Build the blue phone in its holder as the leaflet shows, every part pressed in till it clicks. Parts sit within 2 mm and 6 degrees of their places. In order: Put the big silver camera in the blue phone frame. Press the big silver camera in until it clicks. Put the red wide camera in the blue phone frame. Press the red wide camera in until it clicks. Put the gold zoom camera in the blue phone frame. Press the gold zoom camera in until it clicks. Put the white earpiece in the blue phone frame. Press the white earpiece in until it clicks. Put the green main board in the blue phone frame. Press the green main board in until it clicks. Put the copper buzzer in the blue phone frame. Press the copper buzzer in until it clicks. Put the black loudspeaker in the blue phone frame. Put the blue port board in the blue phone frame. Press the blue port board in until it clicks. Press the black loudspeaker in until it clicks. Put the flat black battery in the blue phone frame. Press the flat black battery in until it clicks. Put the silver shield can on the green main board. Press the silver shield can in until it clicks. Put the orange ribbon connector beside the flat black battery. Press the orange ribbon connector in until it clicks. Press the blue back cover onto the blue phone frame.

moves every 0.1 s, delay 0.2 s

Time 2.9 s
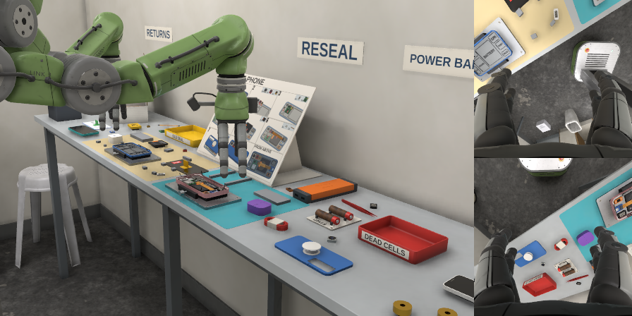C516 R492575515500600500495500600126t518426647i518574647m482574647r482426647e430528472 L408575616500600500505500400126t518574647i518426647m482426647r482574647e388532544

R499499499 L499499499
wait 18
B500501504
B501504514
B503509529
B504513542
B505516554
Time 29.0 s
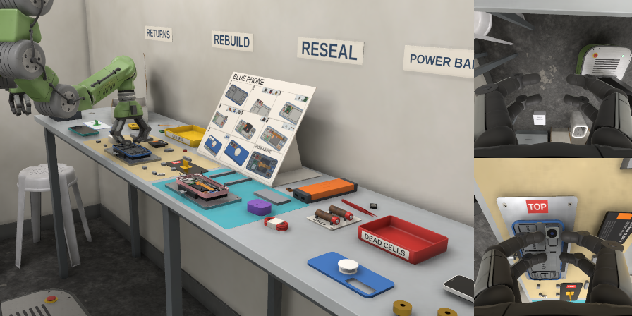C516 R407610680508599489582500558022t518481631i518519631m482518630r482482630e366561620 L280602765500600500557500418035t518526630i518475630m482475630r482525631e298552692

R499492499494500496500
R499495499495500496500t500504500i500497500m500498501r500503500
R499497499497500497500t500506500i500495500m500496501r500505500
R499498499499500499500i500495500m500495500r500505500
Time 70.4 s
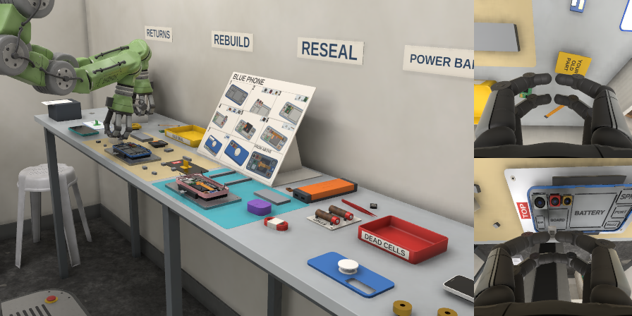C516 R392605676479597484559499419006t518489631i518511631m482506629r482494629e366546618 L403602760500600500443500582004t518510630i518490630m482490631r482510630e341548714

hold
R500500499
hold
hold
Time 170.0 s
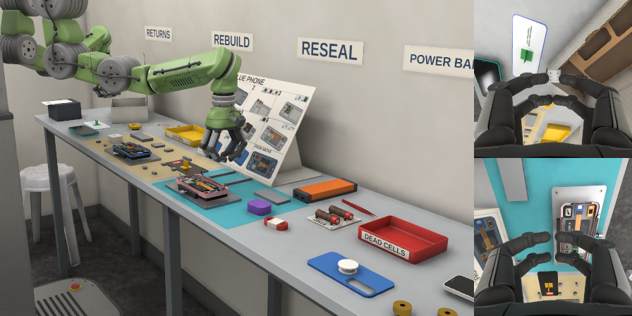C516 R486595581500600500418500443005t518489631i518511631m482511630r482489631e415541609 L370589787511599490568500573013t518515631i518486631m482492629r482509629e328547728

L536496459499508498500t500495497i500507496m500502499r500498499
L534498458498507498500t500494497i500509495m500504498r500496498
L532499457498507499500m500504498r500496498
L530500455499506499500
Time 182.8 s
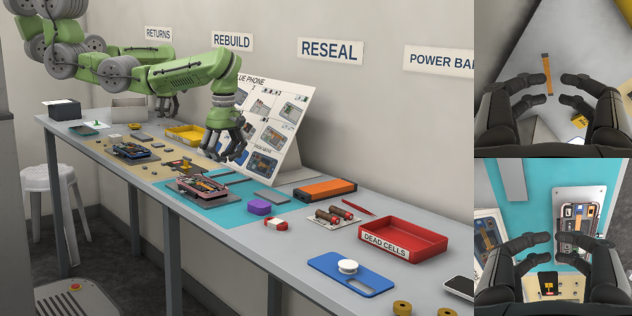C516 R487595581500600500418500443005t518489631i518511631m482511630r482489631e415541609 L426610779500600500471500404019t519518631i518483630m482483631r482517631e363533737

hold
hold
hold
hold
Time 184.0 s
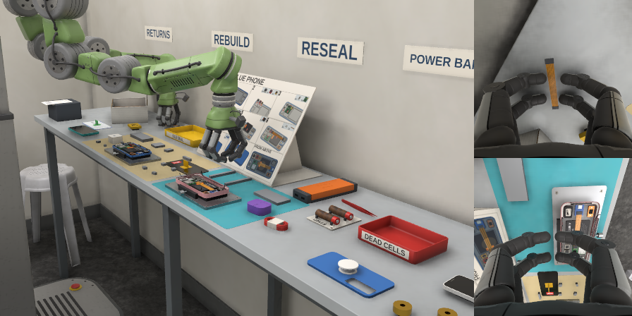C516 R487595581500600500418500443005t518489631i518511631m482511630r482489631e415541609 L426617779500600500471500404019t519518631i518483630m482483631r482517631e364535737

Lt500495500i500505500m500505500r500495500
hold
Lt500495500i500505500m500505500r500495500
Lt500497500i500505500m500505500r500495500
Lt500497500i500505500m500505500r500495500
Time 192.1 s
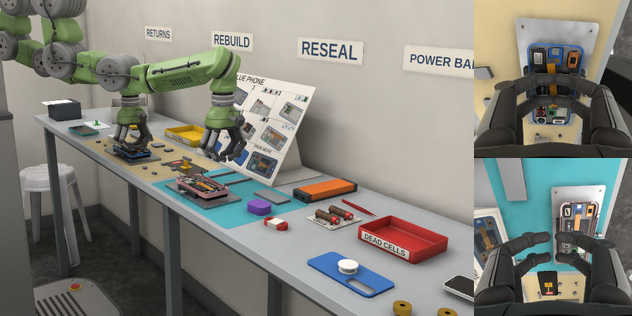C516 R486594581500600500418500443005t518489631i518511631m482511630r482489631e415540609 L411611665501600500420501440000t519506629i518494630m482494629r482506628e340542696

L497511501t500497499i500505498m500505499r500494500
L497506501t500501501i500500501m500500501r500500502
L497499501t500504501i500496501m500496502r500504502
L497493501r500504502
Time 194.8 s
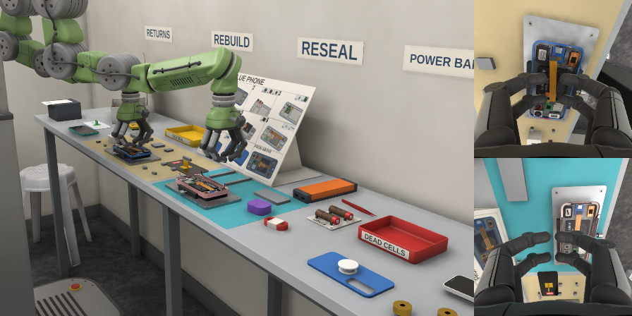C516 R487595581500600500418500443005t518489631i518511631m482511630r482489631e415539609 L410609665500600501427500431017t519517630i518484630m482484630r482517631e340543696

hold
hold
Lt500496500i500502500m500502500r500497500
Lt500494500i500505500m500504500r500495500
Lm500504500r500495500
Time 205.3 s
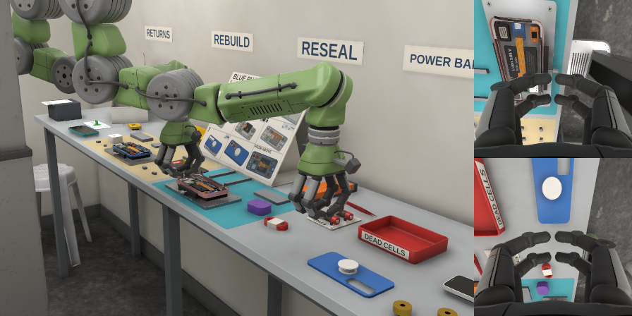C516 R535595487500600500418500443005t518489631i518511631m482511630r482489631e464539514 L458602571500600500420500440004t519510630i518490630m482490630r482510630e387540601

R499499500500501500500 L499499503
R502501496500507500500t500494500i500506500m500506500r500494500e502499499 L501498514500501500500e499506504
R505504490500514500500t500488500i500511500m500512500r500489500 L503497527
R509508485500521500500t500485500i500516500m500516500r500484500 L504497540499502499500
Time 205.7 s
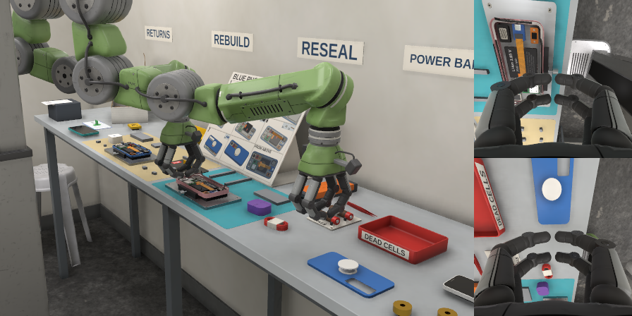C516 R536595486500600500416500446008t518488631i518512631m482512630r482488631e464539514 L459602573500600500420500440004t519510630i518490630m482490630r482510630e387541602

R512509482500526499500t500488501 L503497550499503499500
R512512481500526499500 L498499556499502499500
R512512481499522499500t500498500 L495499557
R510514483499514499500t500500499 L491499556500501499500
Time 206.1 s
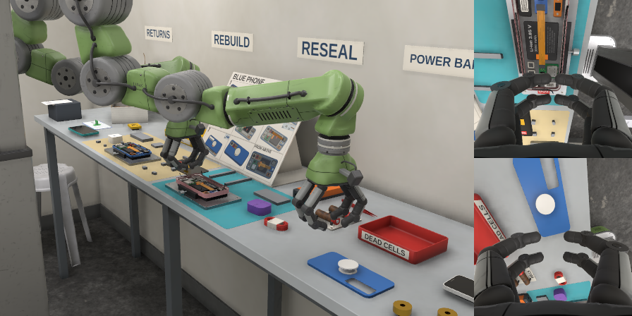C516 R541600479500600501402500478039t518472632i518527631m482527630r482473631e470539509 L460601593501600498418500443004t519510630i518490630m482490630r482510630e384542608

R509516485500507499500 L489500555
R507516487 L486501555
R506513489 L484502555
R503507494 L481502554
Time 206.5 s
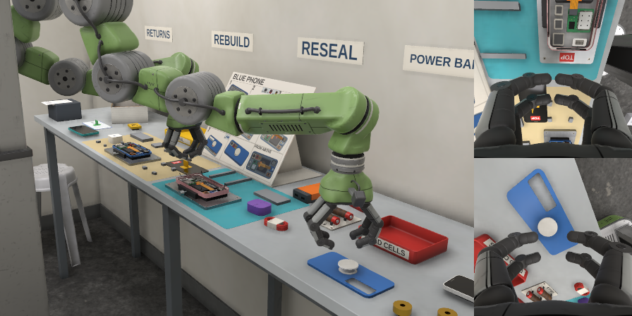C516 R545606473500600501400500492040t518472631i518528631m482528630r482472631e476539505 L457601614502600497417500444004t519510630i518490630m482490630r482510630e379543612

L480502554
L478501553500500500500
L476501552
L474501551
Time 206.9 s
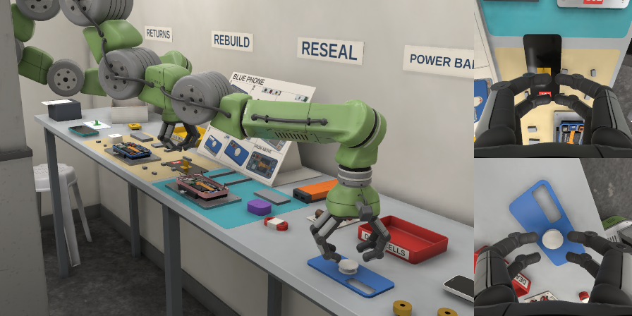C516 R546609470500600501400500492040t518472631i518528631m482528630r482472631e477539504 L450602638502600497417500444004t519510630i518490630m482490630r482510630e376544615

L473501550
L471500549
L468500548
L465500546
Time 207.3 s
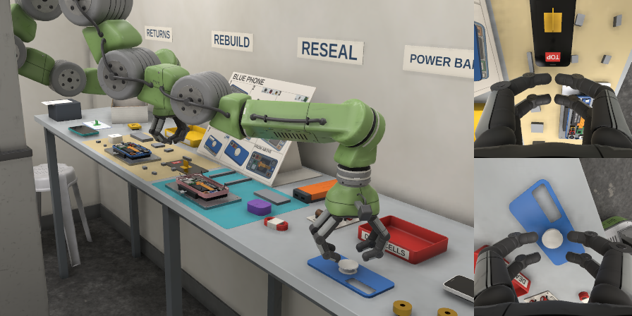C516 R546609470500600500400500492040t518472631i518528631m482528630r482472631e477539504 L438602662502600496417500444004t519510630i518490630m482490630r482510630e375545618

L464499544502500501500
L460498541
L457497538
L454497534
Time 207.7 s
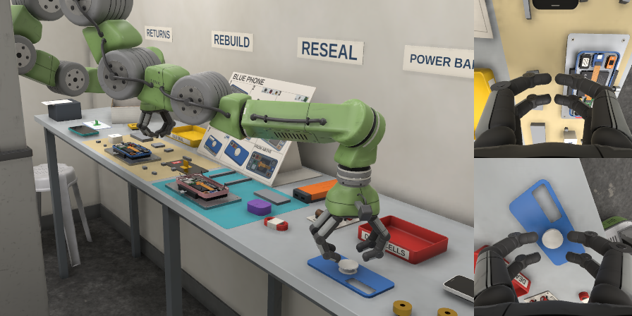C516 R546608470500600500400500492040t518472631i518528631m482528630r482472631e477539504 L423602681502600497417500444004t519510630i518490630m482490630r482510630e374546622

L452497530
L449496527501500501500
L447496524
L446497520501500501500
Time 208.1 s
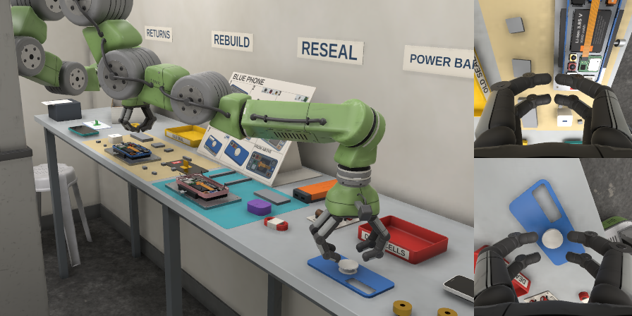C516 R546609470500600500400500492040t518472631i518528631m482528630r482472631e477539504 L405601693502600498417500444004t519510630i518490630m482490630r482510630e371546626

L445498517
L445499514501500501500
L445499513
L444499512501499501500
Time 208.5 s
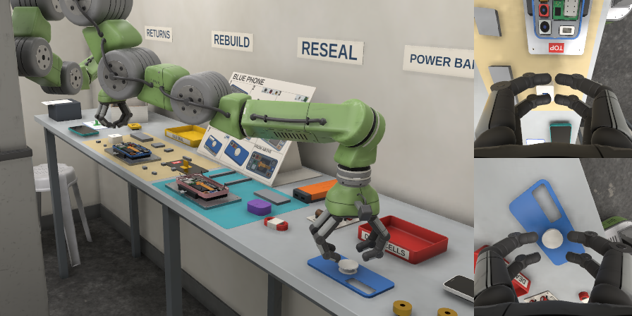C516 R546608470500600500400500492040t518472631i518528631m482528630r482472631e477539504 L382600702502600498417501444004t519510630i518490630m482490630r482510630e367546628

L443500510
L443501509
L444501509500499502500
L445502509
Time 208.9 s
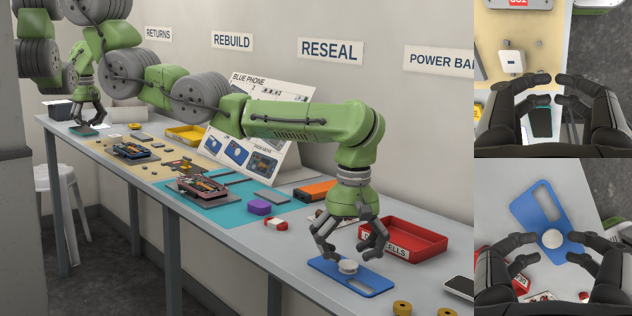C516 R546608470500600500400500492040t518472631i518528631m482528630r482472631e477539504 L356600707502600499418501443004t519510630i518490630m482490630r482510630e362547632

L448502508501499501500
L455502506
L461502506500499501500
L465502506500499501500
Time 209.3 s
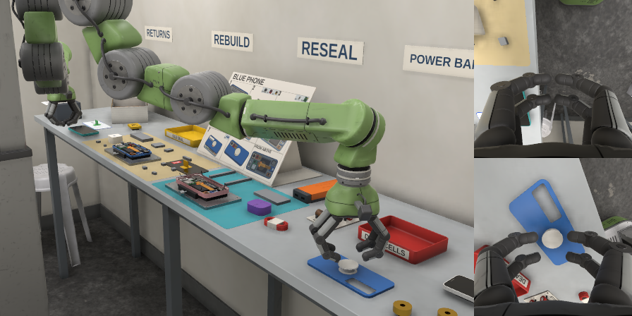C516 R546608470500600500400500492040t518472631i518528631m482528630r482472631e477539504 L336601710501600500419501442004t519510630i518490630m482490630r482510630e356547638

L466502505
L465502505501499501500
L466502505
L469502504500499500500
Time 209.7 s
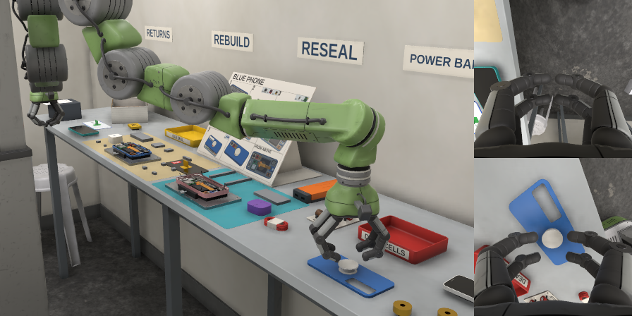C516 R546608471500600500400500492040t518472631i518528631m482528630r482472631e477539504 L319602713501600500419500441004t519510630i518490630m482490630r482510630e350546643

L475502503500499500500
L485501502
hold
hold
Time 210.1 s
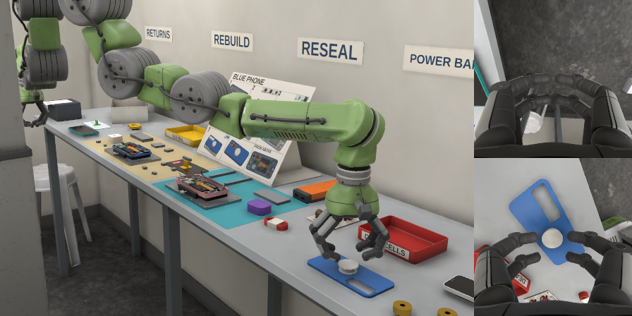C516 R546608471500600500400500492040t518472631i518528631m482528630r482472631e477539504 L309603715501600499420500440004t519510630i518490630m482490630r482510630e345545647

hold
hold
hold
hold
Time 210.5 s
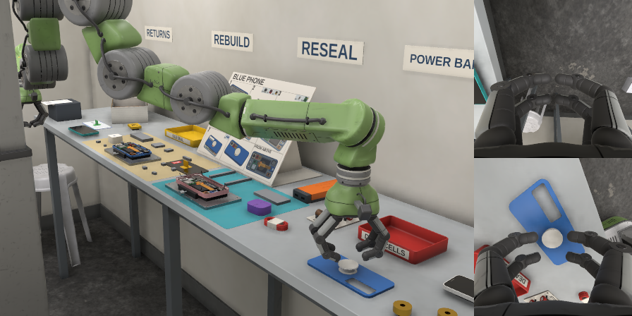C516 R546608470500600500400500492040t518472631i518528631m482528630r482472631e477539504 L309603714500600500420500440004t519510630i518490630m482490630r482510630e345545647

L500500499
L500500499
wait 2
R500509500e502495500 Le500494500
R500517499499500500500e504498499 Le500493500
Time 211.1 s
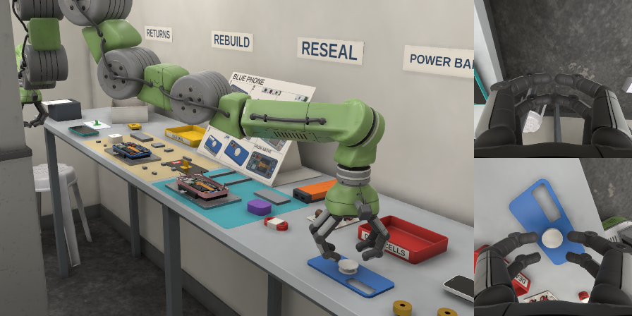C516 R546608471500600500400500492040t518472631i518528631m482528630r482472631e477539504 L309603714500600500420500440004t519510630i518490630m482490630r482510630e345545647

R500517499
R499513500500500500500
R500506500
hold
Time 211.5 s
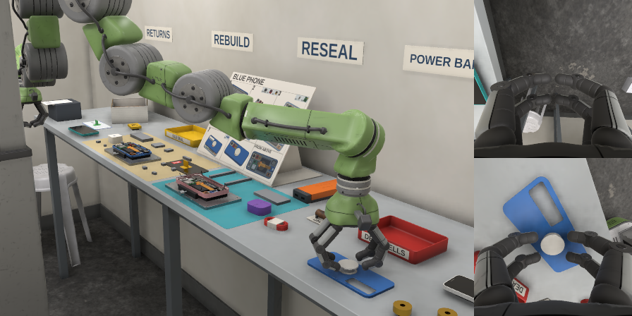C516 R546615471500600500400500492040t518472631i518528631m482528630r482472631e478539503 L309603714500600500420500440004t519510630i518490630m482490630r482510630e345544647

hold
Rt500504500i500497500m500497500r500503500
Rt500509500i500492500m500492500r500508500
Rt500512500i500488500m500488500r500512500
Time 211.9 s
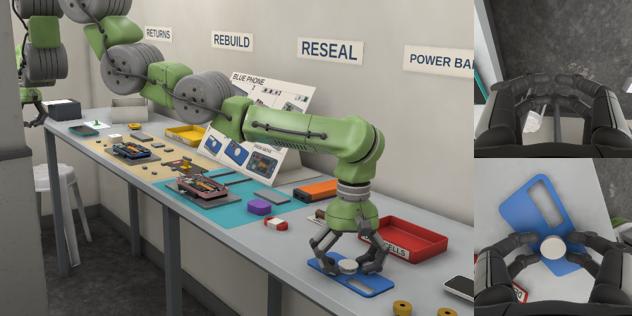C516 R547616471500600500400500492038t518473631i518527631m482527630r482473631e478539503 L309603714500600500420500440004t519510630i518490630m482490630r482510630e345544647

Rt500509500i500489500m500489500r500511500
Rt500505500i500495500m500495500r500505500
Rt500494499i500498499m500498499r500502499
Rt500498498i500493496m500493496r500507496
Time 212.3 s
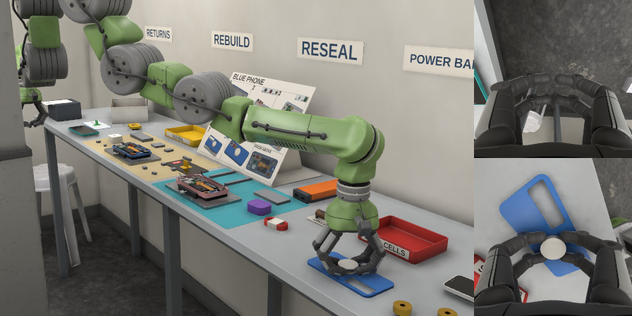C516 R547616471500600500400500492017t518484631i518517631m482517631r482483631e478539503 L309603714500600500420500440004t519510630i518490630m482490630r482510630e345544647

Rt500503496i500488493m500488493r500512493
R499499499t500504497i500490494m500490494r500511494
R499496499t500501498i500494497m500495497r500508496
R499492499t500501499i500495498m500496498r500507497
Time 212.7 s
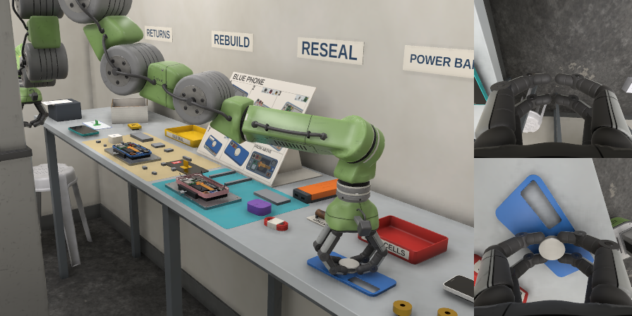C516 R547616470500600500400500492015t518482629i518513628m482513628r482485629e478539503 L309603714500600500420500440004t519510630i518490630m482490630r482510630e345544647

R499487500
R500483500
R499483500
R499485500
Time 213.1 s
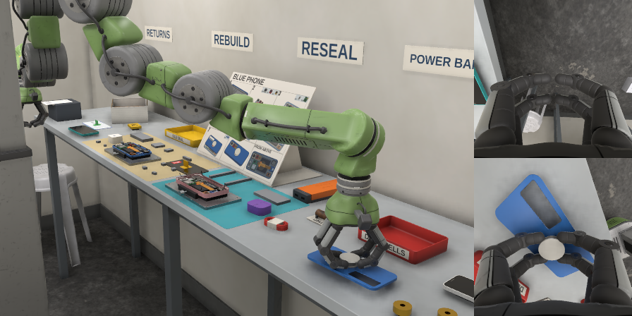C516 R547611470500600500400500492016t518481629i518513628m482513628r482485629e478538504 L309603714500600500420500440004t519510630i518490630m482490630r482510630e345544647

R499490499
hold
hold
hold
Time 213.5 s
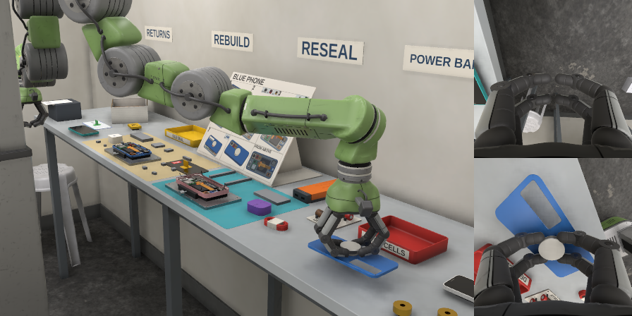C516 R547607470500600500400500492016t518481629i518513628m482513628r482485629e477537504 L309603714500600500420500440004t519510630i518490630m482490630r482510630e345544647

R498495512500496500500
R495489526501492500500r500508496
R491485539501489500500
R489483548501486500500t500503499i500494498m500495498r500509496
R487484553501483501500t500504498i500493497m500493497r500510495
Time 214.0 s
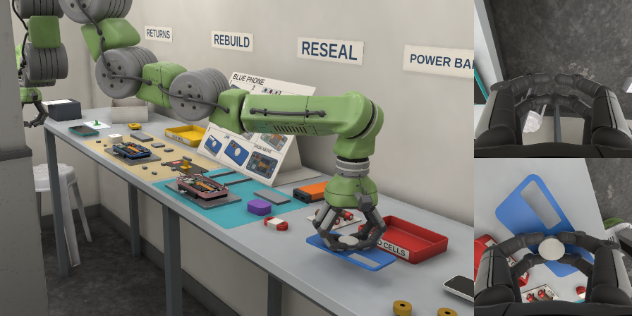C516 R546604478500600500401500485016t518481629i518513628m482513628r482485629e474539509 L309603714500600500420500440004t519510630i518490630m482490630r482510630e345544647

R485486553501481501500t500504498i500491496m500492496r500512494
R482488553502480501500
R481490552502480502500
R479492552502480502500
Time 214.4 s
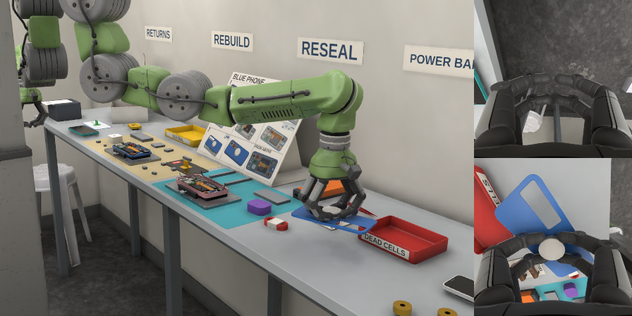C516 R540598500500600501408500460015t518482629i518513628m482512628r482485629e465541520 L309603715500600500420500440004t519510630i518490630m482490630r482510630e345544647

R478494552502480501500
R476495551501479501500
R475495551501479502500
R473496551501480502500
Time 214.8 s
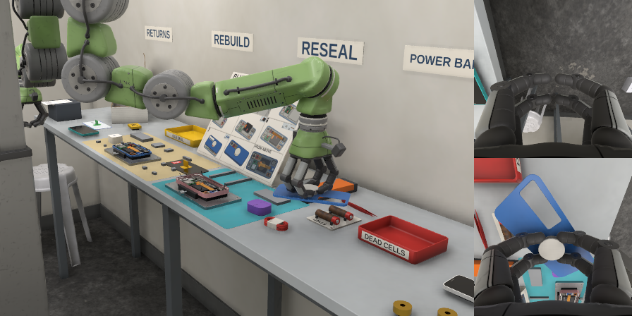C516 R531594523498600502424500435015t518482629i518513628m482512628r482485629e455541528 L309603715500600500420500440004t519510630i518490630m482490630r482510630e345544647

R472498550502480501500
R472498548502480501500
R471498548501480502500
R470499548501480502500
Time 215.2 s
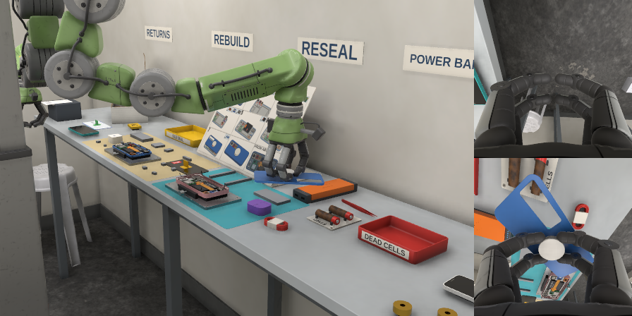C516 R520593545497600502447500415015t518482629i518513628m482512628r482485629e446541534 L309603715500600500420500440004t519510630i518490630m482490630r482510630e345544647

R469500548501481501500
R469500547501481501500
R468500546501482501500
R467500546501482501500
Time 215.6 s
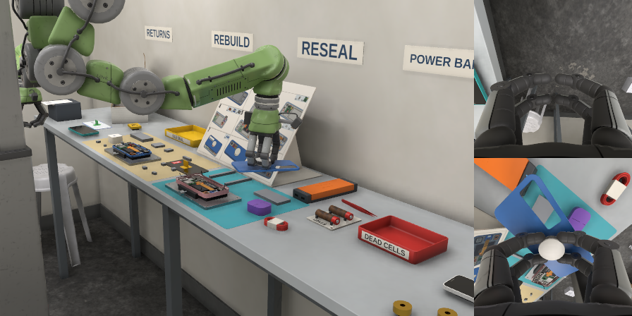C516 R507592566495600501473499404015t518482629i518513628m482512628r482485629e439541538 L309603715500600500420500440004t519510630i518490630m482490630r482510630e345544647

R467500545501482501500
R466501544501482501500
R465501544501483501500
R465501544501483501500
